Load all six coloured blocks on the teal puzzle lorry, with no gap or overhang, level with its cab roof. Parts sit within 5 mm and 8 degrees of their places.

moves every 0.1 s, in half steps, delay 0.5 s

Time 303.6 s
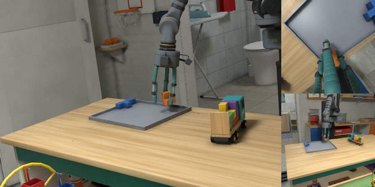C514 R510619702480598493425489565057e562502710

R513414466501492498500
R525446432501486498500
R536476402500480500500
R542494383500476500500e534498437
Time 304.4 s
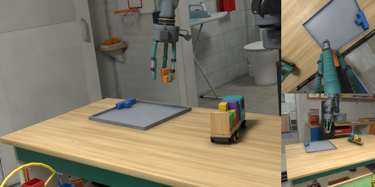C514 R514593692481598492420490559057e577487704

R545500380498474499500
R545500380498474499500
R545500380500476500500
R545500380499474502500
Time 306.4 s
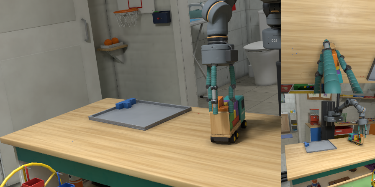C514 R551605598491598481401490495057e591512656

hold
R499500497
R497502495
R497506497502498501500
R499506497
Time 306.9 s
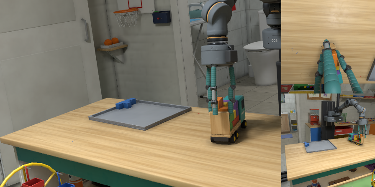C514 R550605598491598481401490495057e591512655

R499508497
R499508497
R500510500
R500510500
R500510500
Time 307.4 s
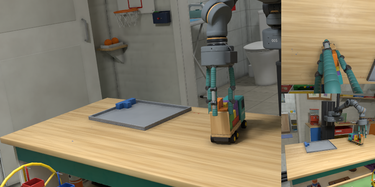C514 R550606598491598482401489494057e591514655

R500510500
R500510500
R500510500
R500510500
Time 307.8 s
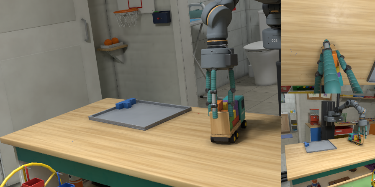C514 R550608597491598482401489494057e591515654

R500510500
R500510500
R500508500
R500506500
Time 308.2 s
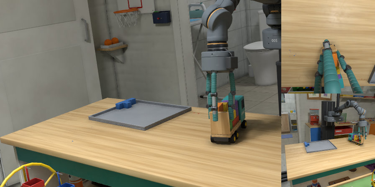C514 R550610597491598482401489494057e590516654

R500504500
hold
hold
R500500500500500500515
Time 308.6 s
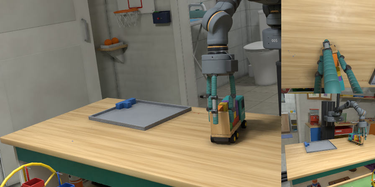C514 R550613597491598482401489494057e590517654

R500500500500500500514
hold
hold
hold
